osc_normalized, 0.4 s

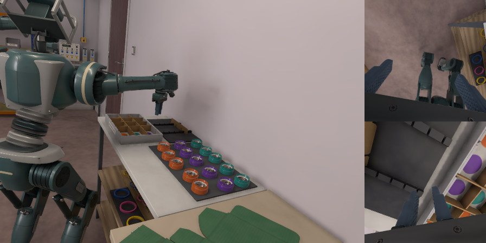R 466 -429 107, 0 0 -100, -96 27 0, 25. L 359 211 301, 0 0 -100, 0 -100 0, 110. Base. Camera -888 -662 499, 95 6 -30, 10 -98 15

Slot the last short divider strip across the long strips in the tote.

[0.272, -0.221, 0.016, 0.002, -0.002, -0.452, 0.55, 0.000, 0.000, 0.000, 0.000, 0.000, 0.000, -1.00, 0.000, 0.000, 0.000]
